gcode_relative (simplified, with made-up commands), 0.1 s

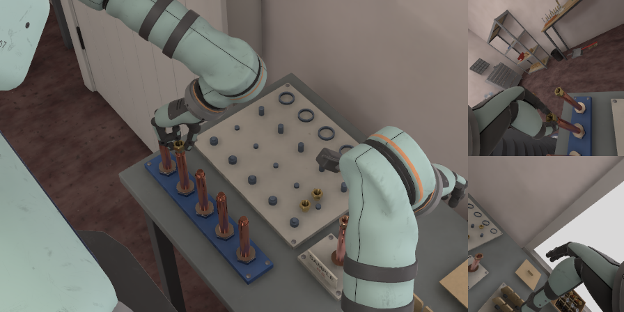R 449 -131 269, 0 0 -100, 100 0 0, 81, tips 13 -10 103, 18 89 104, 3 90 105. L 346 257 121, 0 0 -100, 76 -64 0, 6, tips 13 -26 104, 13 -51 105, 6 -38 53. Base. Camera 2 -404 998, 35 52 -78, 79 -61 -4

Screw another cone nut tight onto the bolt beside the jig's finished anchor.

T2 G91 G1 X0.5 Y-0.1 Z-0.2 A0.0 B-0.1 C-11.9 S0.0
